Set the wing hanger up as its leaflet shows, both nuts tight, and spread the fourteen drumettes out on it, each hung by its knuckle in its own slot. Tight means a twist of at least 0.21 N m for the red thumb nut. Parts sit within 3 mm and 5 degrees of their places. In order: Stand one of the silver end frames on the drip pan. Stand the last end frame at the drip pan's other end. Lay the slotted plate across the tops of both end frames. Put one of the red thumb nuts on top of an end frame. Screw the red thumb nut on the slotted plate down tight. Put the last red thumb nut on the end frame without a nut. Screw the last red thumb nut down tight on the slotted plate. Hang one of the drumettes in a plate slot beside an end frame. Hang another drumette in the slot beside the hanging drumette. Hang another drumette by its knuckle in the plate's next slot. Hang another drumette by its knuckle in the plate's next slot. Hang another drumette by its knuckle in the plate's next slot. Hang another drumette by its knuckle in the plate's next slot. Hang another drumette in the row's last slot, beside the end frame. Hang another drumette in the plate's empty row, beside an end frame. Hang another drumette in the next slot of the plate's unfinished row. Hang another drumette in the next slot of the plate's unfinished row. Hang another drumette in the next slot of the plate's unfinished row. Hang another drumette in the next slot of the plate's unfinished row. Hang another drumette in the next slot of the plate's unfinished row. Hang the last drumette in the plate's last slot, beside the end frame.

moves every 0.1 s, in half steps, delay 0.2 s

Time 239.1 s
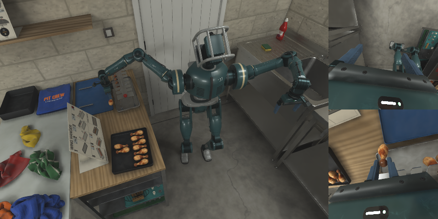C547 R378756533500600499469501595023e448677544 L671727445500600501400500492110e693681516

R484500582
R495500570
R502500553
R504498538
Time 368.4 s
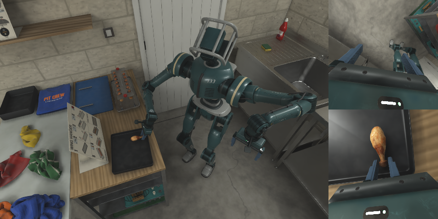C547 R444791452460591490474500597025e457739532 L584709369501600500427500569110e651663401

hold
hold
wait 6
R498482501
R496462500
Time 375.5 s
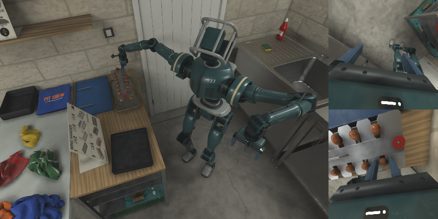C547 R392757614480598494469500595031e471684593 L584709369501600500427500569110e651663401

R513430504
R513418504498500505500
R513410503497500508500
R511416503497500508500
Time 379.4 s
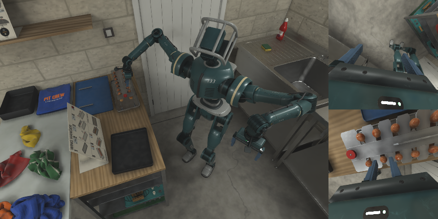C547 R410750555480598494469500595032e481668595 L584709369501600500427500569110e651663401

R500500500500500500497
hold
hold
R500514500
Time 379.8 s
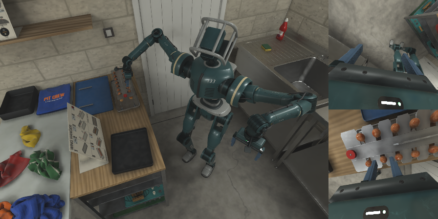C547 R410750555480598494469500595032e481668595 L584709369501600500427500569110e651663401

R500526500
R501530497
R502526499500500500503
R502522499
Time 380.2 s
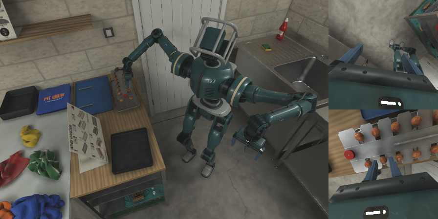C547 R410754555480598493469500595032e479669594 L584709369501600500427500569110e651663401

R500516500
R500508500500500500497
hold
hold
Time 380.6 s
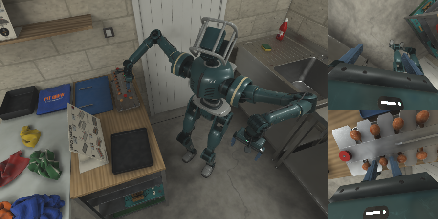C547 R411758554480598493469500595035e478669594 L584709369501600500427500569110e651663401

R500502500500500500497
hold
R498502501500500500497
hold
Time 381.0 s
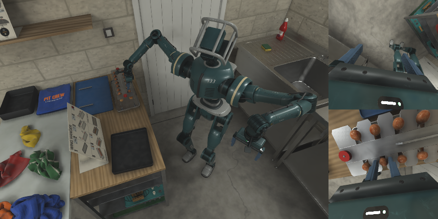C547 R411758554480598493469500595029e478669594 L584709369501600500427500569110e651663401

R500502500500500500497
hold
hold
hold
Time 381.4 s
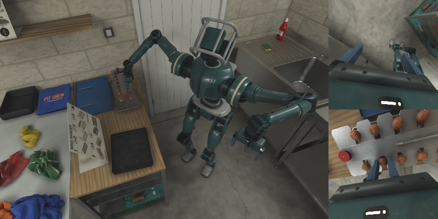C547 R411758554480598493469500595024e478669594 L584709369501600500427500569110e651663401

hold
R500500500500500500497
R500498500500500500496
R500498500500500500509
R503498501
hold
R501502502
R500504500
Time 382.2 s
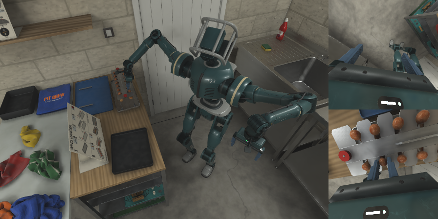C547 R411758555480598493469500595023e478669594 L584709369501600500427500569110e651663401

hold
R500502500500500500514
R500502500500500500508
hold
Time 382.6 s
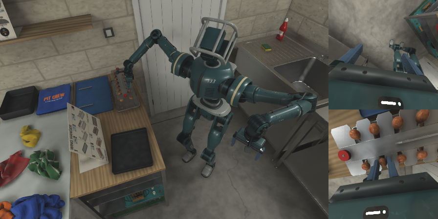C547 R411758555480598493469500595025e478669594 L584709369501600500427500569110e651663401

hold
hold
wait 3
R505486502
R511466503500500500529
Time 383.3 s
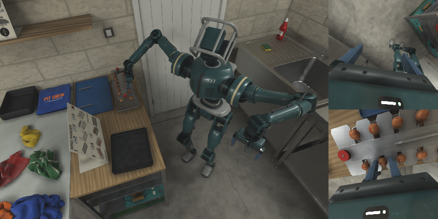C547 R411758555480598493469500595031e478669594 L584709369501600500427500569110e651663401

R513444504501500502500
R515430503499500503500
R513416503498500505500e548476514
R511408503497500508500
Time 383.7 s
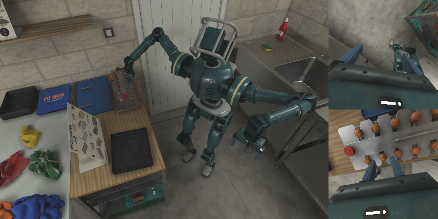C547 R414747555479598493469500595050e484664596 L584709369501600500427500569110e651663401

R511414503497500508500
R508428503496500506500
R505446502
R504460503499500503500
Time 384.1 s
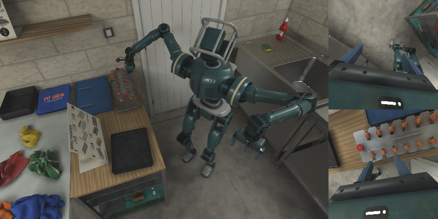C547 R416729556473596491469500595060e494660598 L584709369501600500427500569110e651663401

R503480501
R500494500
hold
hold
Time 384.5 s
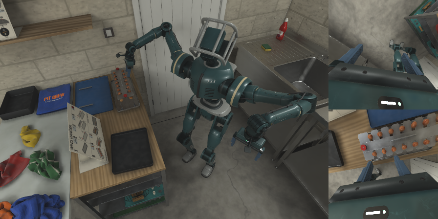C547 R417724556472596491469500595060e496659598 L584709369501600500427500569110e651663401

hold
hold
hold
R500500500
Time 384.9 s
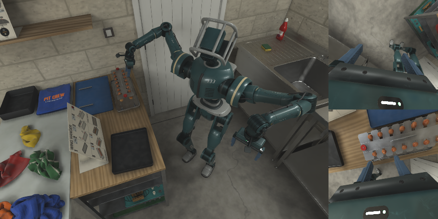C547 R416724556472596491469500595060e496659598 L584709369501600500427500569110e651663401

hold
hold
hold
hold
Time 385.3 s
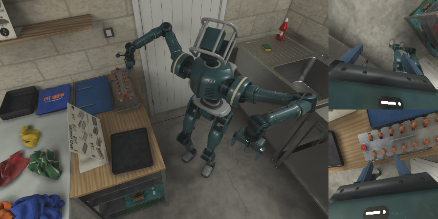C547 R416724556472596491469500595060e496659598 L584709369501600500427500569110e651663401

done
